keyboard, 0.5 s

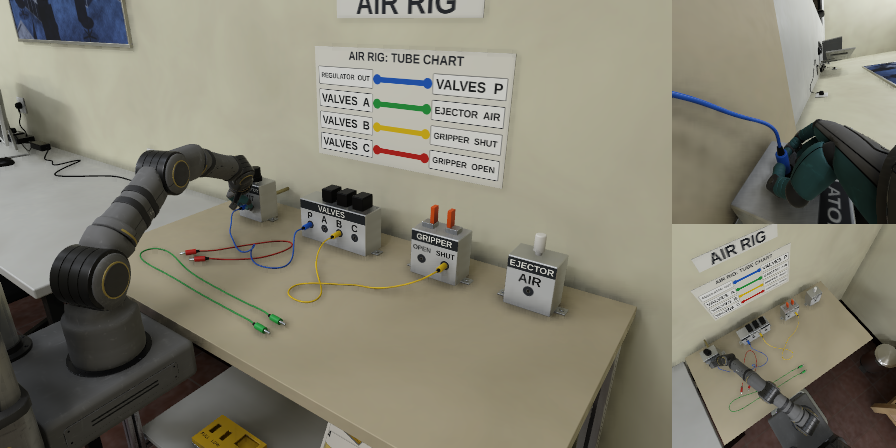R -280 564 1444, 37 82 43, -76 1 65, 2, tips 16 28 89, 15 49 92, 5 38 53. Base. Camera 602, -1 40 92, 100 3 0

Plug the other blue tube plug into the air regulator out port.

> a5 f3 s2 x2
